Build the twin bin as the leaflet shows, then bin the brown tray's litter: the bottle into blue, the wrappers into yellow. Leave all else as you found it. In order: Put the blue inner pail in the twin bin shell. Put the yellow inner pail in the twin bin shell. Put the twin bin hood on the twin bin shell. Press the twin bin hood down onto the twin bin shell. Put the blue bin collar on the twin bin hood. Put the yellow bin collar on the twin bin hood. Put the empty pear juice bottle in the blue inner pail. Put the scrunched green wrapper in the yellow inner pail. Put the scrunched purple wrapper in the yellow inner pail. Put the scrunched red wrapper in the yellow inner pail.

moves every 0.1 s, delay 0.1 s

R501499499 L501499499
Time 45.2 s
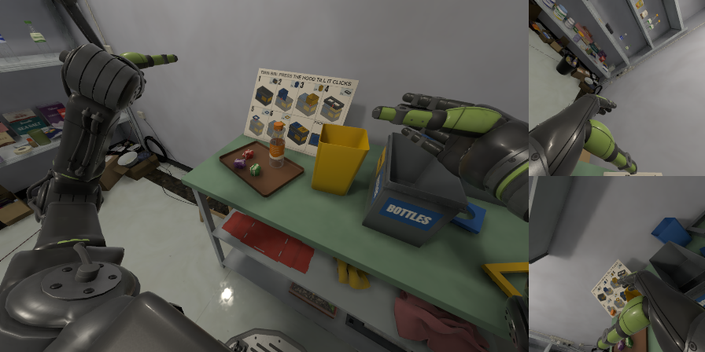C542 R550530312432500573573511567096t515488623i521606624m504606625r487607622l472604602e606590257 L434526369528504596594478474096t515512623i521394624m504394625r487393622l472396602e400578307 E527541

R501498499 L501497499
R501494499e500495500 L501493499e500495500
R500489499e500490500 L501488499e500490499
R500484499e500485500 L501483499e499485499
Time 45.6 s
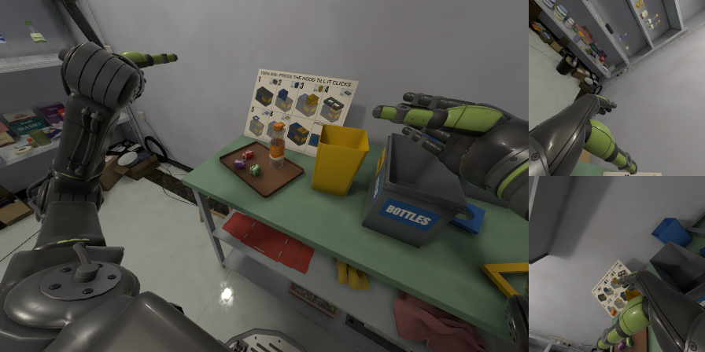C542 R550530312432500573573511567096t515488623i521606624m504606625r487607622l472604602e606591258 L434526369528504596594478474096t515512623i521394624m504394625r487393622l472396602e401579307 E527541

R501480499e500481501 L501480499e500482500
R501475499e500476503 L501475499e500478501
R501474499e499475503 L501474499e501476502
R501476498e499477502 L501475498e500477501
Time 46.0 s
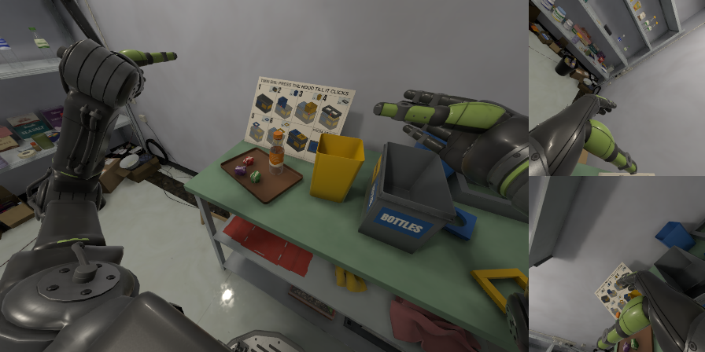C542 R550528312432500573573511568096t515488623i521606624m504606625r487607622l472604602e606590258 L434525369528504596594478474096t515512623i521394624m504394625r487393622l472396602e401579307 E527541

R501478498e500479500 L501477498e500480500
R500478498e500479500 L500478499e500480499
R500479499e500479500 L500478499e499480499
R501478499e500479501 L501477499e500479500
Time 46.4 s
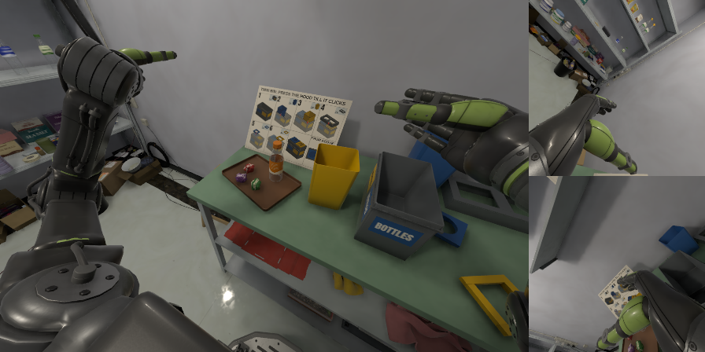C542 R550528312432500573573511568096t515488623i521606624m504606625r487607622l472604602e606590258 L434525369528504596594478474096t515512623i521394624m504394625r487393622l472396602e401578308 E527541

R501479499e500480500 L501478498e500480500
R501479498e500480500 L501478498e500480500
R500479498e500480500 L501479499e500480499
R500478498e500479500 L500478499e499480499
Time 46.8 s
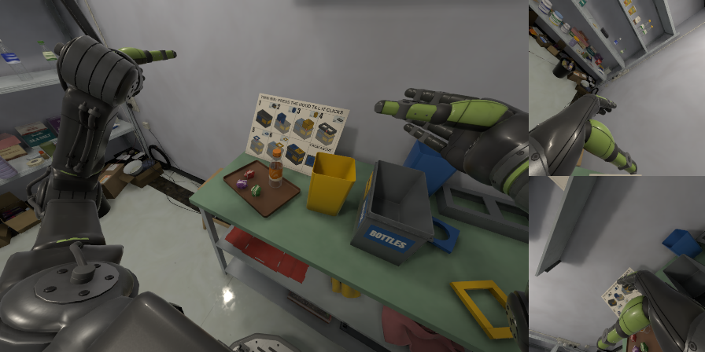C542 R550528312432500573573511568096t515488623i521606624m504606625r487607622l472604602e606590258 L434524369528504596594478474096t515512623i521394624m504394625r487393622l472396602e401578308 E527541

R500478499e500479500 L500477498e500479499
R501476499e500478501 L501475498e500477500
R501477498e500478501 L501476498e500478500
R501479498e500480500 L501478498e500480500
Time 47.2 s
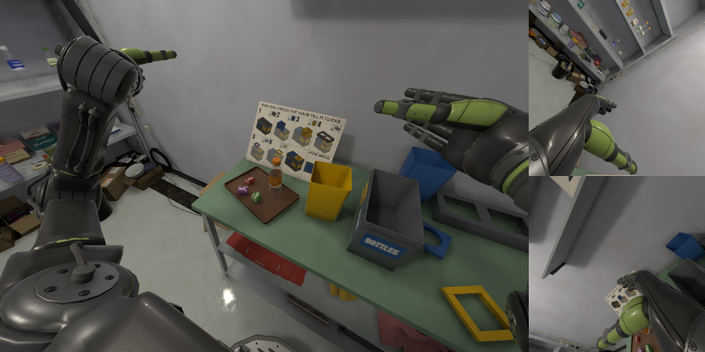C542 R550528312432500573573511568096t515488623i521606624m504606625r487607622l472604602e606590258 L434524369528504596594478474096t515512623i521394624m504394625r487393622l472396602e401578308 E527541

R501480498e500481499 L501480498e500482499
R500478498e500479500 L501478498e500480499
R500477498e500478500 L500476498e500478499
R501478498e500479500 L500477498e499479499
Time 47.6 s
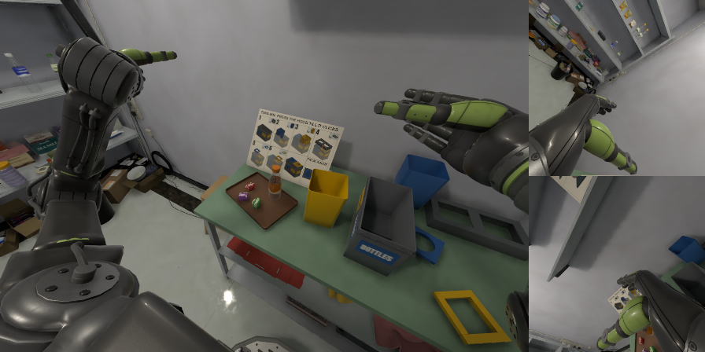C542 R549528312432500573573511568096t515488623i521606624m504606625r487607622l472604602e606590258 L434525369528504596594478474096t515512623i521394624m504394625r487393622l472396602e401578307 E527541

R501480498e500482499 L501480498e499481499
R501485498e500485497 L501484498e499485498
R500490498e500491497 L501489498e499490498
L501495499
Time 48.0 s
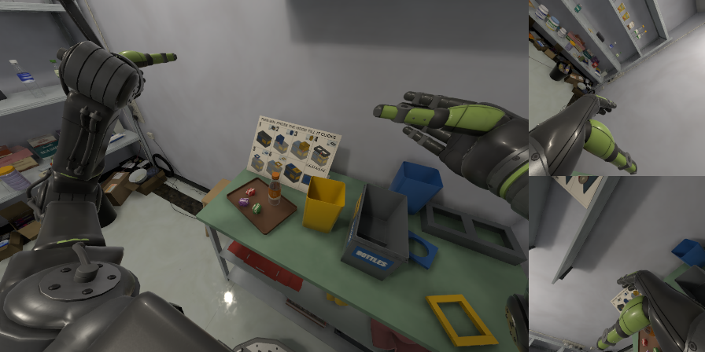C542 R550530312432500573573511567096t515488623i521606624m504606625r487607622l472604602e606591257 L434526368528504596594478474096t515512623i521394624m504394625r487393622l472396602e400579307 E527541

hold
L500498498
hold
hold
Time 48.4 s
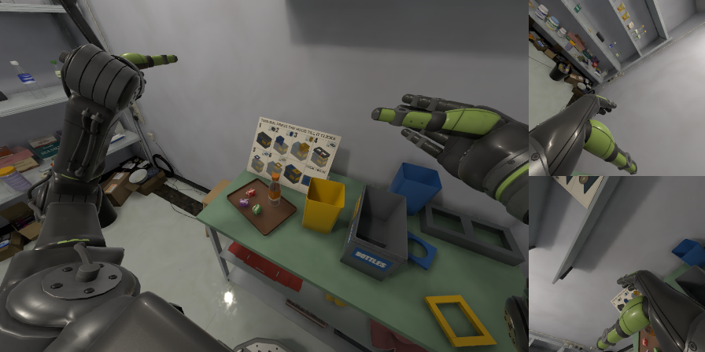C542 R549530312432500573573511567096t515488623i521606624m504606625r487607622l472604602e606591257 L434526368528504596594478474096t515512623i521394624m504394625r487393622l472396602e400579307 E527541

R501498499 E499500
E483504
E456511
E427519
E413523
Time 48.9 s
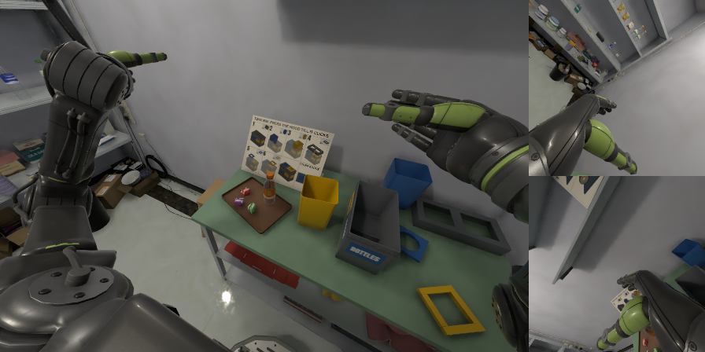C543 R544530315428500569568511572096t515488623i521606624m504606625r487607622l472604602e604590264 L425526364522504598595478480096t515512623i521394624m504394625r487393622l472396602e395578300 E524542

E422520
E449513
hold
hold
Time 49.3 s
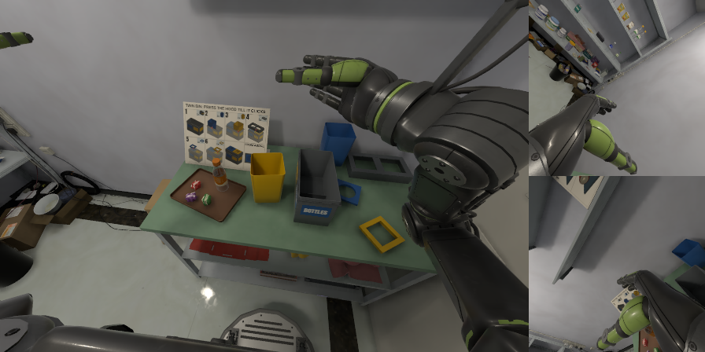C548 R512528324409500542541511590096t515488623i521606624m504606625r487607622l472604602e586588295 L384524332489504599597478512096t515512623i521394624m504394625r487393622l472396602e377576261 E505547

hold
hold
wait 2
B501500502
B509498512
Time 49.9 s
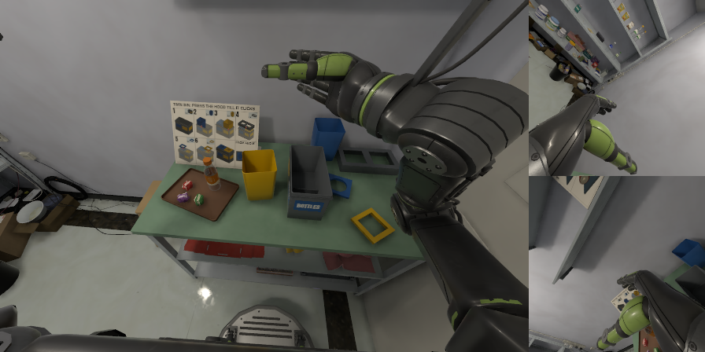C548 R509527324408500539539511592096t515488623i521606624m504606625r487607622l472604602e584588297 L381523328486504599596478515096t515512623i521394624m504394625r487393622l472396602e376576258 E503547

B522495527
B532493540
B534493542
B527494533
